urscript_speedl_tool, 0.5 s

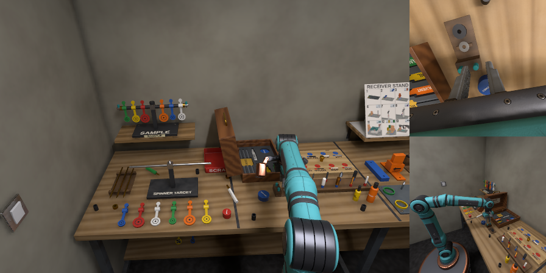R 345 845 949, 5 100 1, 1 1 -100, 29. Base. Camera 939, -2 52 86, 100 4 0

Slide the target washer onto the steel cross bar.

speedl(in_tool([0.046, -0.041, 0.044, -0.02, -0.08, -0.01]), a=5)
rq_move(188)
set_base([0.000, 0.000, 0.000])
